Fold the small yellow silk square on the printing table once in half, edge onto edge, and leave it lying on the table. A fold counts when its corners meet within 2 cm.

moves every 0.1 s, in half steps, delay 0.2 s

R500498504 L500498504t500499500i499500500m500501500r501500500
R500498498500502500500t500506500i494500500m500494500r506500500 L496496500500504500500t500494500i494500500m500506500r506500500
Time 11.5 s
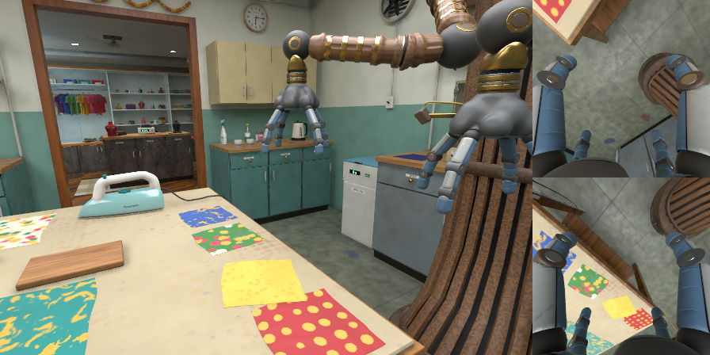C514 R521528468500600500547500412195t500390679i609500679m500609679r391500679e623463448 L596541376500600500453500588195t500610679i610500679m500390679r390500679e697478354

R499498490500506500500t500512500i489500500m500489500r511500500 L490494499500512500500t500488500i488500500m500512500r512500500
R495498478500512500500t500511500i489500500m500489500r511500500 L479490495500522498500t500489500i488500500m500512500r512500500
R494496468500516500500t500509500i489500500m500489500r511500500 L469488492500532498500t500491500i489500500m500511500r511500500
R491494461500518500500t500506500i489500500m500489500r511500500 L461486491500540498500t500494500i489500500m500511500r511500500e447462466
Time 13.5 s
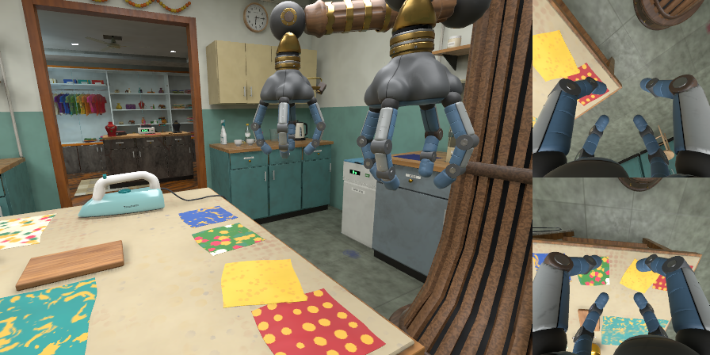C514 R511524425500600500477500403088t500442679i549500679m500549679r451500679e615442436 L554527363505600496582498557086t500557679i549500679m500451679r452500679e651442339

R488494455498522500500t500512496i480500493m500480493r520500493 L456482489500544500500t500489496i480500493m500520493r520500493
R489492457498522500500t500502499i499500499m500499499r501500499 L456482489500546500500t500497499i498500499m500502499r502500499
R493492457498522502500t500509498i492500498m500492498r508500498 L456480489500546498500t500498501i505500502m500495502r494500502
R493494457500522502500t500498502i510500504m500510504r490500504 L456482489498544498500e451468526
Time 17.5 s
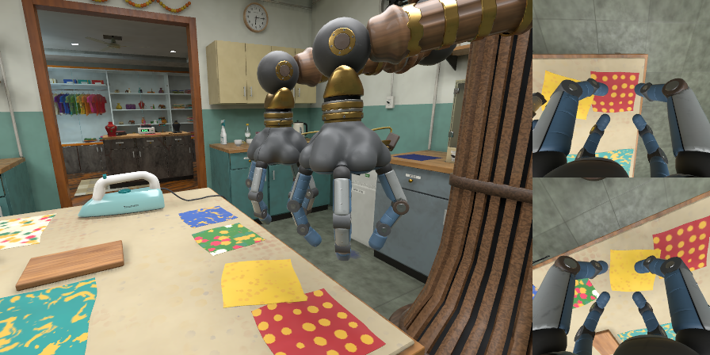C514 R504556398500600500437500422072t500454679i546500679m500546679r454500679e600462437 L528553355504600492595494471072t500546679i545500679m500455679r454500679e627458350

R502538504e483540508 L502538504e489540511
R500538504e483540508 L500538502e489542511
R500538504e483540508 L500538502e489544511
R500536504e485540508 L502534504e491542509
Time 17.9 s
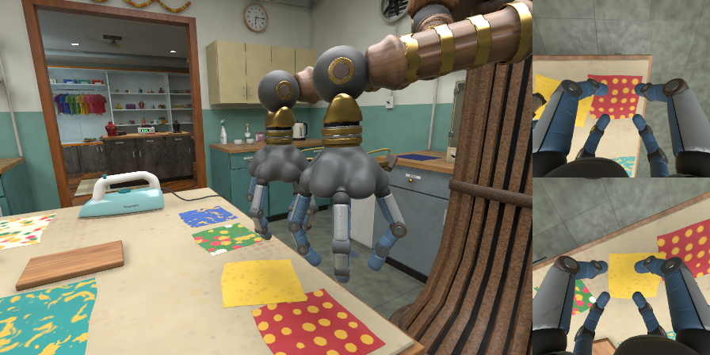C514 R504565398500600500437500422072t500454679i546500679m500546679r454500679e600471437 L528561355504600492595494471072t500546679i545500679m500455679r454500679e627466350

R502526504e488536503 L502526504e491538507
R502516502e488524503 L502516502e491524511
hold
L502498504
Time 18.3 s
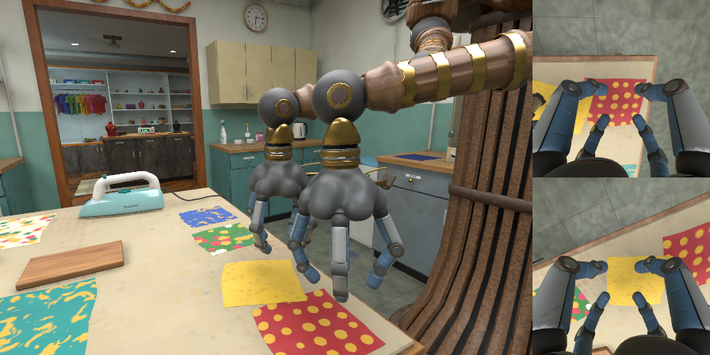C514 R504572398500600500437500422072t500454679i546500679m500546679r454500679e600480436 L528569355504600492595494471072t500546679i545500679m500455679r454500679e627475350

hold
R503500506
hold
hold
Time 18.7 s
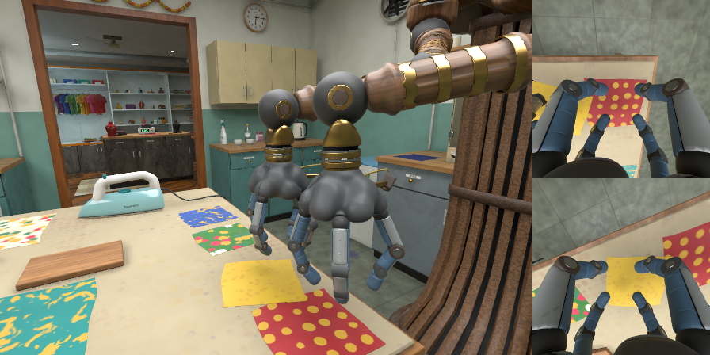C514 R504572398500600500437500422072t500454679i546500679m500546679r454500679e600481436 L528569355504600492595494471072t500546679i545500679m500455679r454500679e627476349

R502508504e485510508 L502508502e489512511
R502522504e485524508 L502522504e489526511
R500532504e485534508 L502532504e489536511
R500530502e485530508 L500528502e491534511
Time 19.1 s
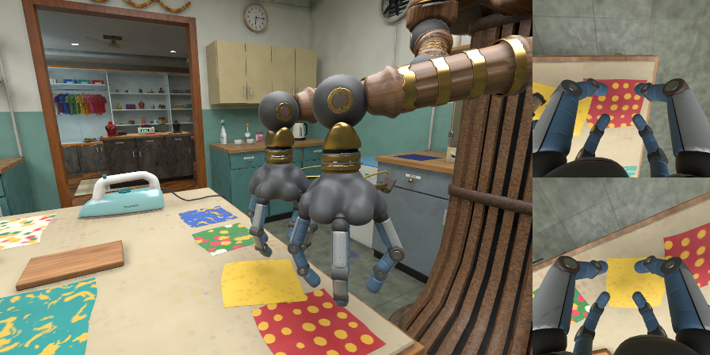C514 R504574398500600500437500422072t500454679i546500679m500546679r454500679e600482436 L528571355504600492595494471072t500546679i545500679m500455679r454500679e627477349

R500516502e485518508 L500516502e491522511
L502502504
hold
hold
